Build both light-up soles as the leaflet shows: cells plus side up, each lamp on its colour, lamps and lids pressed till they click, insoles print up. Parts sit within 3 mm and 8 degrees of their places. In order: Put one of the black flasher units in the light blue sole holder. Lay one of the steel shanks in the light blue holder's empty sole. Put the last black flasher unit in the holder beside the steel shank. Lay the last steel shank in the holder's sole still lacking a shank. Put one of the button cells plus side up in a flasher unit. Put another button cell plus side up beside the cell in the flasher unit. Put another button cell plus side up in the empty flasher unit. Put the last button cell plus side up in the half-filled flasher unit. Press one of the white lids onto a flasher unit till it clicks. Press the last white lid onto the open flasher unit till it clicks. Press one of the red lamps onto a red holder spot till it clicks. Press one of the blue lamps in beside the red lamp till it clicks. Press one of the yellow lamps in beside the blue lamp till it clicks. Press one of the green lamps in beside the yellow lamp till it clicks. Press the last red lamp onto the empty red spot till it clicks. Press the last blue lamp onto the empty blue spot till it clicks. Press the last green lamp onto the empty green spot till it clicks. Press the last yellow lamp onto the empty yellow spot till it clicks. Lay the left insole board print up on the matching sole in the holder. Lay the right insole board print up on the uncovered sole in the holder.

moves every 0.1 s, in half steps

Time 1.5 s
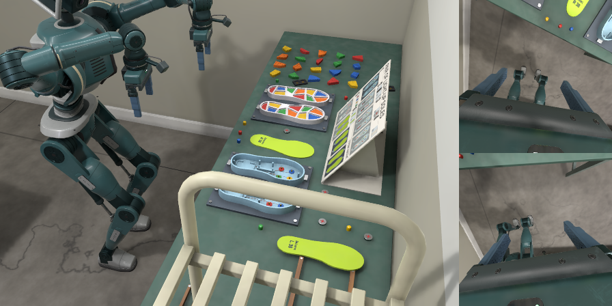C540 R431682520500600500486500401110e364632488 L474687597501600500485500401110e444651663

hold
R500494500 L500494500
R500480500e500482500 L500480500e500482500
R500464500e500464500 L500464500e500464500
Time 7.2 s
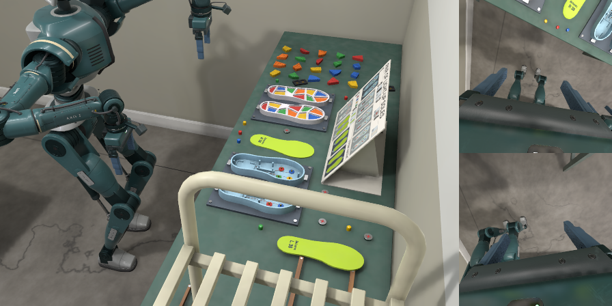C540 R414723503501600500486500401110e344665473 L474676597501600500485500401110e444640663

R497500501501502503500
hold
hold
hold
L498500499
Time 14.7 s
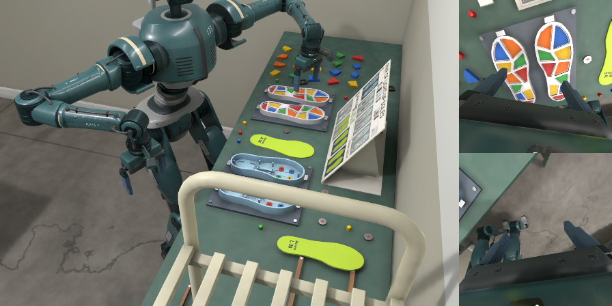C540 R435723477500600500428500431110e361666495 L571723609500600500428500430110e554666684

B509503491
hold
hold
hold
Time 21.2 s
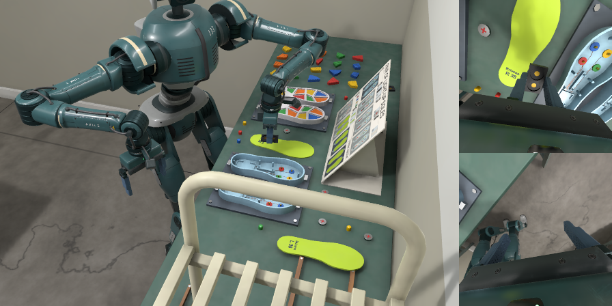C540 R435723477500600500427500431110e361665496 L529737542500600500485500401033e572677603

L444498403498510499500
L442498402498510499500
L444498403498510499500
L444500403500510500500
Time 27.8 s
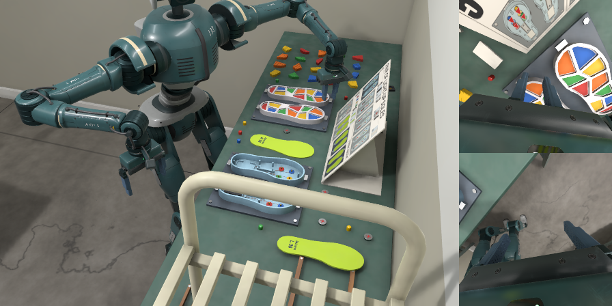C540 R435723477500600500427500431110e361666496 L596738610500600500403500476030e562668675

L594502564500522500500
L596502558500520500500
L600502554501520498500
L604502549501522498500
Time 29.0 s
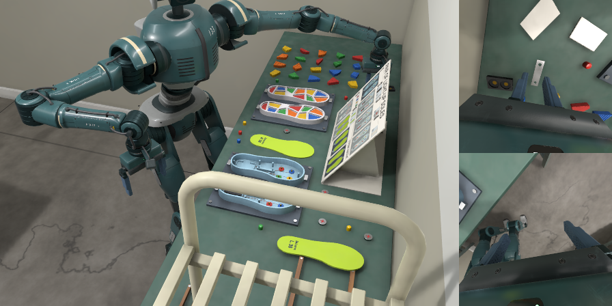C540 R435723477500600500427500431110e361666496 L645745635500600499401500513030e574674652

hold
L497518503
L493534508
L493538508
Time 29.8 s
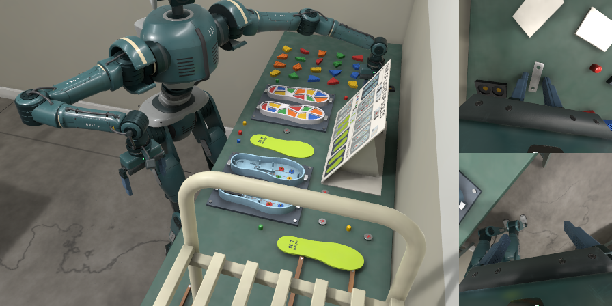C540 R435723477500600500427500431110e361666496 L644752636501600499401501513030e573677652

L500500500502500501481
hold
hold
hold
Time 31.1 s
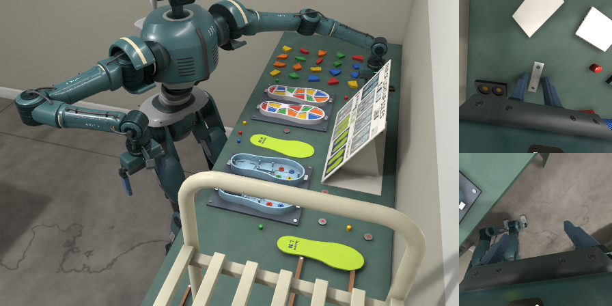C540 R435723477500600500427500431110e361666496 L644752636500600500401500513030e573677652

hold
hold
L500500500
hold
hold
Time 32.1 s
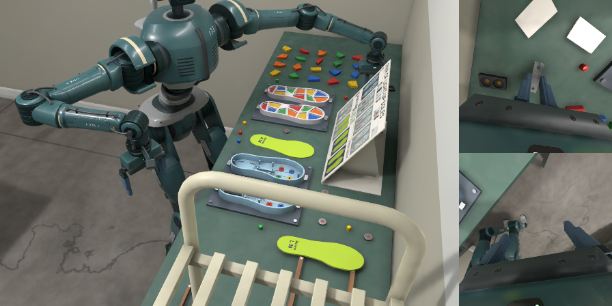C540 R435723477500600500427500431110e361666496 L641744635501600499400501506017e572674657

L427450473500478500500
L408472466500476500500
L399488463499476502500
L394498457499476502500
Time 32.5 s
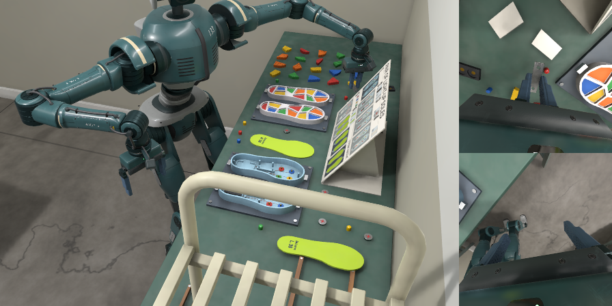C540 R435723477500600500427500431110e361666496 L622739628501600500401501489017e564669672

L396500451499476502500
L402500443499476502500
L408498437499476502500
L414498428499476502500
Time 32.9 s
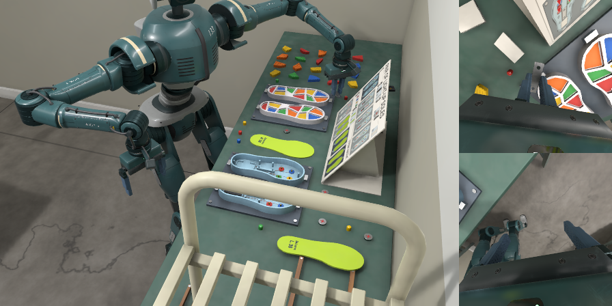C540 R435723477500600500427500431110e361666496 L602738616501600500404501472017e561668677

L415500424499476502500
L421500420499476502500
Re500502500 L425498419499476502500e528504459
L427498414500476500500e534502448
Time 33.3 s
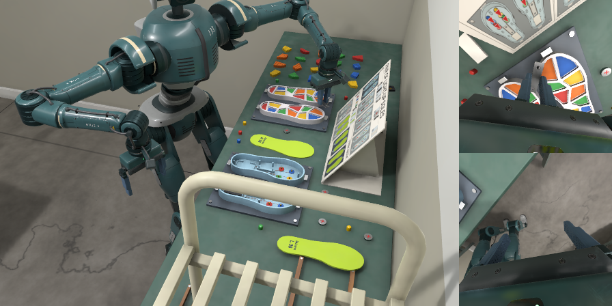C540 R435723477500600500427500431110e361666496 L585738599500600500410500456017e565669671

L430496411500474500500
L432498411500474500500
L432498411499476502500
L435498410498476499500
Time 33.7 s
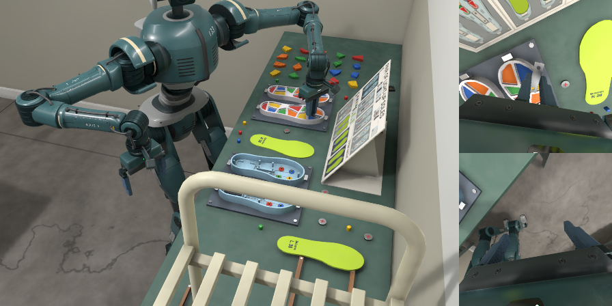C540 R435723477500600500427500431110e361666496 L571738580500600500420500440017e572671656

L436498408498476499500
L435498410500476500500e520508399
L433498409499476502500e513504394
L433498409500474500500
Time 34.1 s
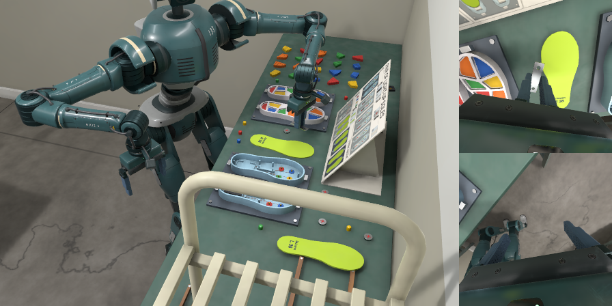C540 R435723477500600500427500431110e361666496 L557737560500600500431500427017e577673635

L435498410498474499500
L435498410498476499500
L433496409498476499500
L433496409500476500500e473508394
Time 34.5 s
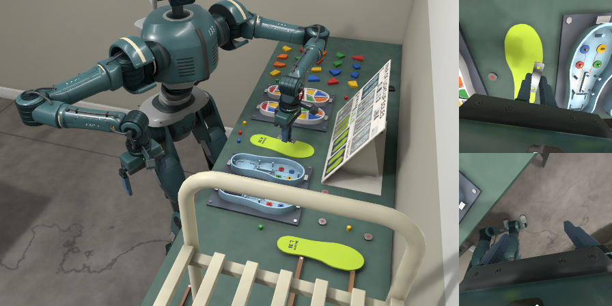C540 R435723477500600500427500431110e361666496 L543736541501600500446500416017e575676612

L435498410500476500500e467500398
L435498410497476501500
L436500413498476499500
L443512424498478499500
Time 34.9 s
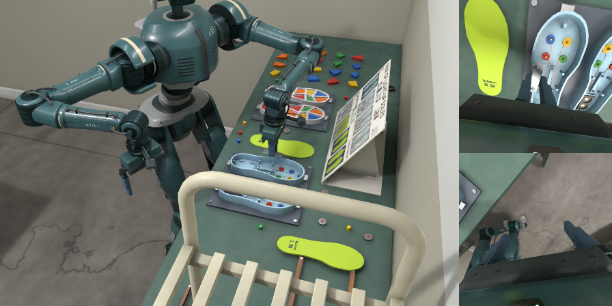C540 R435723477500600500427500431110e361666496 L530737522500600500462500408017e567677591

L454526439500482500500
L474522465500488500500
hold
L500500500497500501500
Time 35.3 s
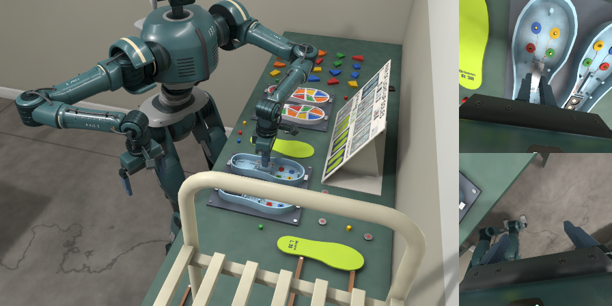C540 R435723477500600500427500431110e361666496 L525740516500600500468500405017e560679582

hold
hold
L500514500500502500500
L499528502
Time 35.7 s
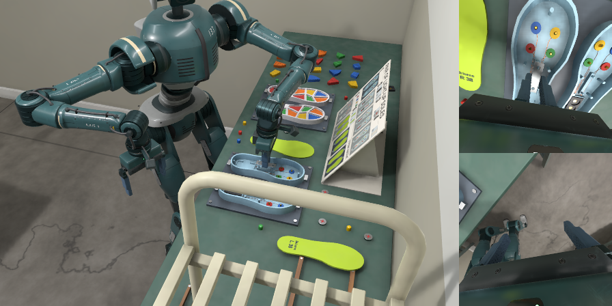C540 R435723477500600500427500431110e361666496 L525742516500600499467499405017e561680582

L499528502500502500500
L500518500
L500514500
L500514500
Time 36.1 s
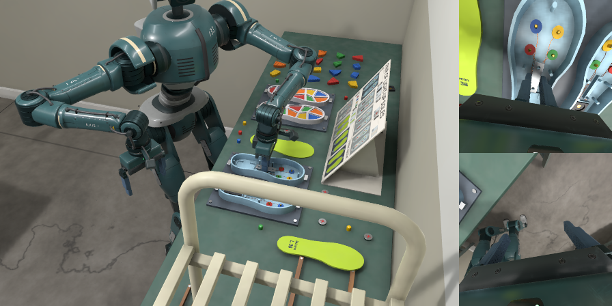C540 R435723477500600500427500431110e361666496 L525746516500600499467499406017e560683583

hold
hold
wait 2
L500502500500500500510
L502502501500500500508
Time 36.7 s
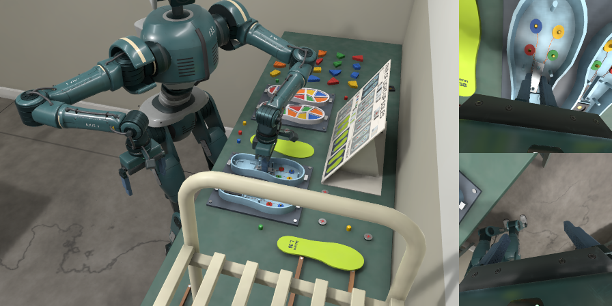C540 R435723477500600500427500431110e361666496 L525746516500600499467499406021e560683583

hold
L500500500
L499484502
L501456504499500497500e508470501
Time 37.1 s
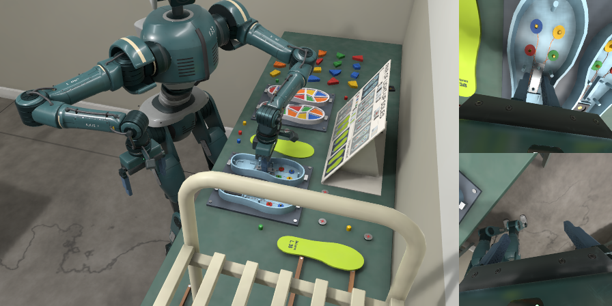C540 R435723477500600500427500431110e361666496 L525746517499600499467499406025e560683583

L515442523
L533452557498496495500
L550472584498494493521
L555490595498496493500
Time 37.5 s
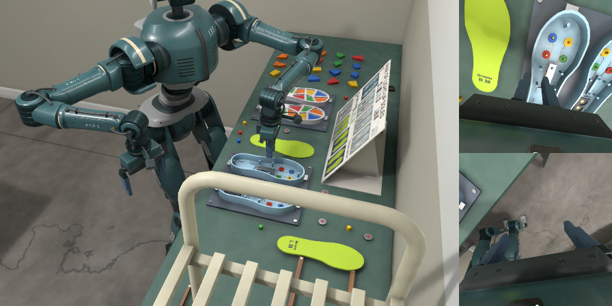C540 R435723477500600500427500431110e361666496 L531736527503600498469499405025e568677592

L556500597498496493500
L555502599499496491500e538488601
L556502597499496491500e531482603
L556502597499494491500
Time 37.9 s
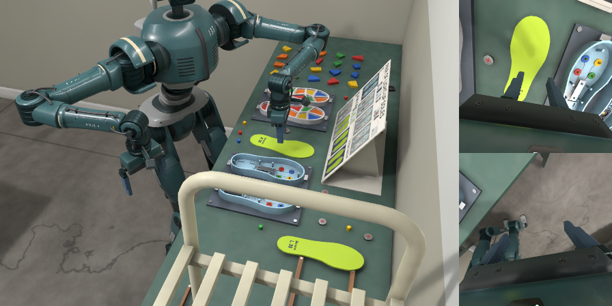C540 R435723477500600500427500431110e361666496 L543736548510599496471499404046e576674614

L556504597498494493500
L558502598498496493500
L558502598499496491500
L558502598499496491500
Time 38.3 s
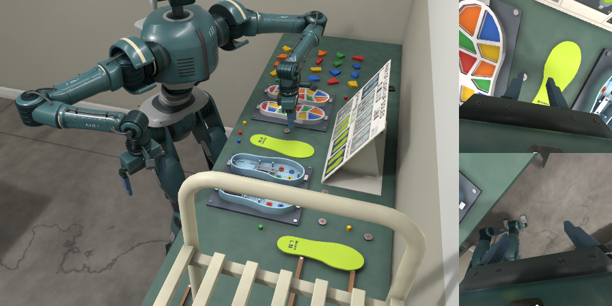C540 R435723477500600500427500431110e361666496 L554737569516599494475499403046e577673639

L561502595499496491500
L566502592499494491500
L570502587499494491500
L575502585500496494500
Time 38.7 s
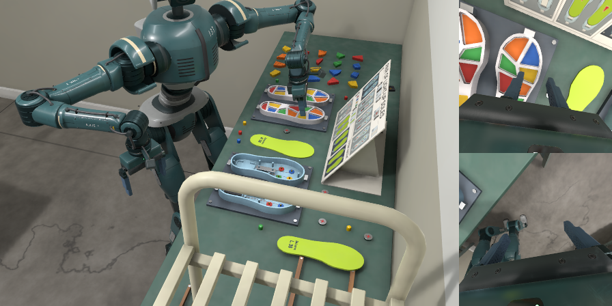C540 R435723477500600500427500431110e361666496 L568737588522597494479499402046e569671664

L579502580500496494500
L584502578499494491500
L588502573499494491500
L590502569499496491500
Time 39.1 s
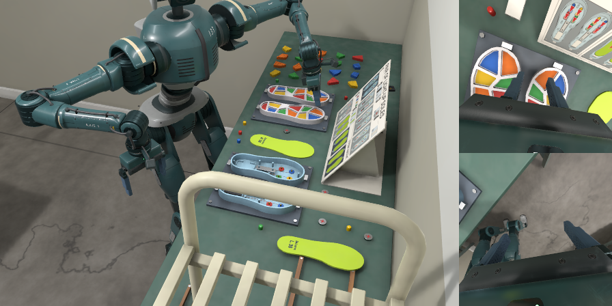C540 R435723477500600500427500431110e361666496 L585738605527596494482499402046e558668680

L594502562499496491500
L598502559499494491500
L600502554499494491500
L601500550499496491500
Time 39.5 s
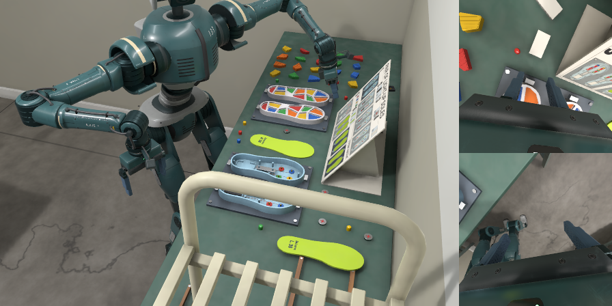C540 R435723477500600500427500431110e361666496 L606738617533594494485499401046e554666685

L602500546499496491500
L603502544499496491500
L606502543500496489500
L605500545500494489500
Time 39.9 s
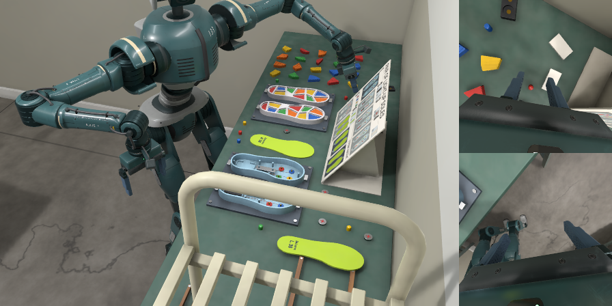C540 R435723477500600500427500431110e361666496 L628738627539592495488499401046e556667682

L603500544499494491500
L605500545499496491500
L604502542499496491500e532508459
L604502542500496489500e538508448
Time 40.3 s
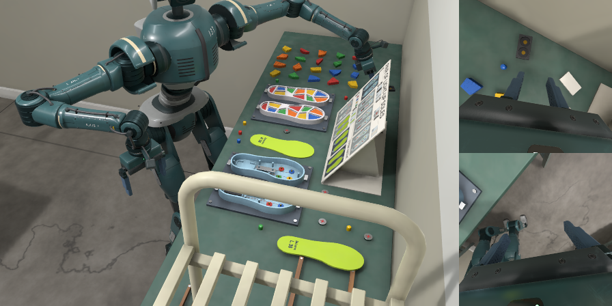C540 R435723477500600500427500431110e361666496 L650738637545589495492499400046e562669675

L596508540500496489500e538512442
L582520532499496491500e536518437
L554522520500496494500
L525512507
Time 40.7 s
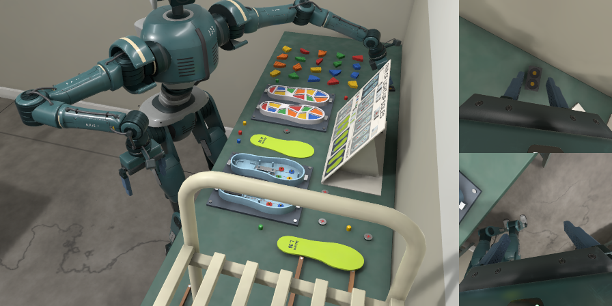C540 R435723477500600500427500431110e361666496 L667742644550587496494499400046e569672663

hold
hold
hold
hold
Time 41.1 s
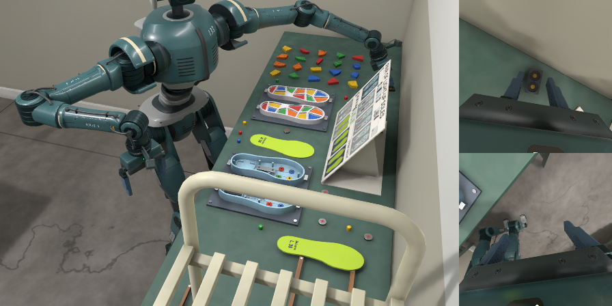C540 R435723477500600500427500431110e361666496 L668742645550586497495499400046e570673662

L498520499498500499500
L498538499
L499540497
L501530498
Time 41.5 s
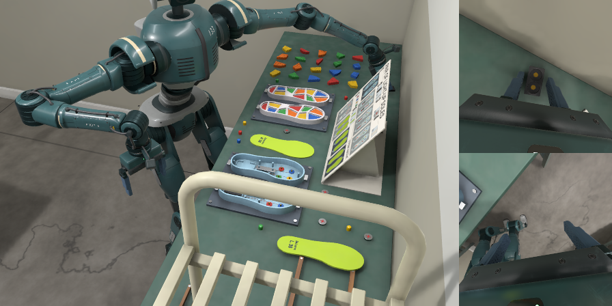C540 R435723477500600500427500431110e361666496 L667749644551586496495499400046e570675661

L501516498
hold
L500500500
L500500500500500500482
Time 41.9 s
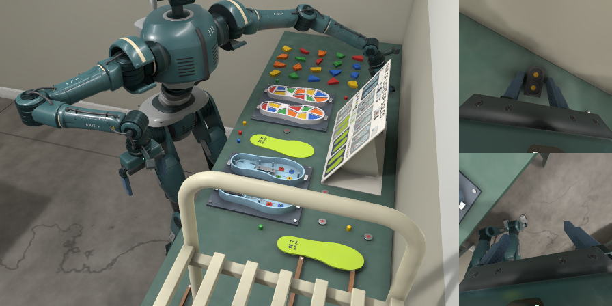C540 R435723477500600500427500431110e361666496 L667750644551586496495499400045e571676660

hold
hold
hold
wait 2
L490468498500502500500
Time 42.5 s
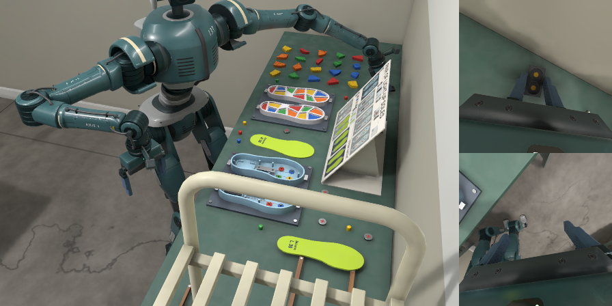C540 R435723477500600500427500431110e361666496 L667750644551586496495499400033e571676659

L477436494
L445434486500504500500
L417456476
L399478474500504500500
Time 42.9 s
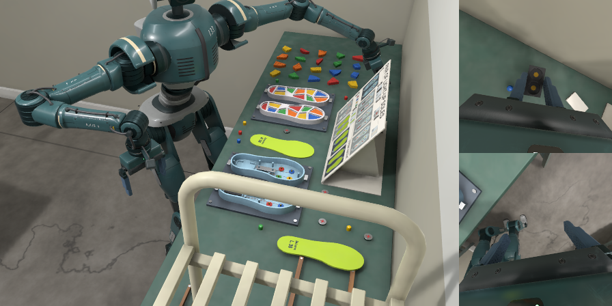C540 R435723477500600500427500431110e361666496 L657739641551586495492499400033e563669673

L391492471499504502500
L389498466499504502500
L390500462499504502500
L392502456499506502500
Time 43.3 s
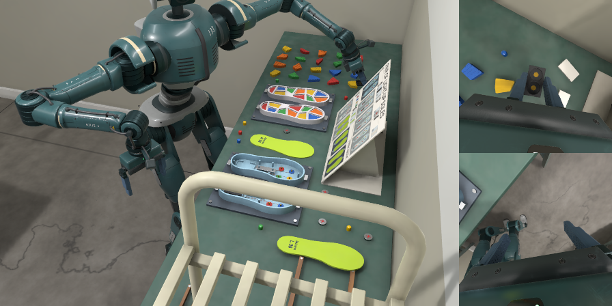C540 R435723477500600500427500431110e361666496 L634737634551586494490499401033e553666685

L395502451e476498525
L399500444501504503500e486502516
L401498438501504503500e496502505
L404500435499506502500e507502494
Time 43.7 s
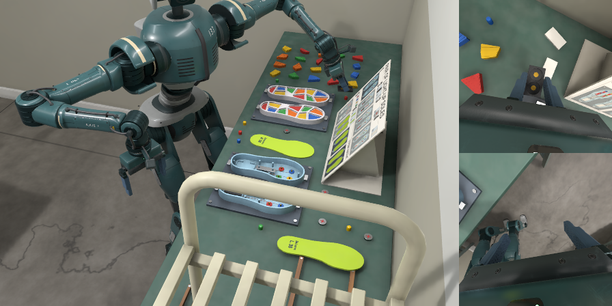C540 R435723477500600500427500431110e361666496 L613736623550586492487499401033e549666689

L407500430e518504485
L412500427500504500500
L413500423502504501500
L416498420501506503500
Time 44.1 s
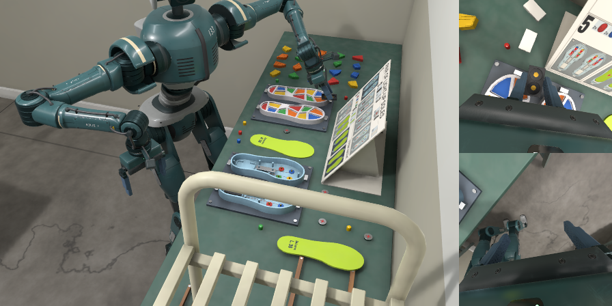C540 R435723477500600500427500431110e361666496 L594736607550586491483499401033e555667683

L417498418499506502500
L419498419500504500500
L419498419500504500500e561516399
L418498417500504500500
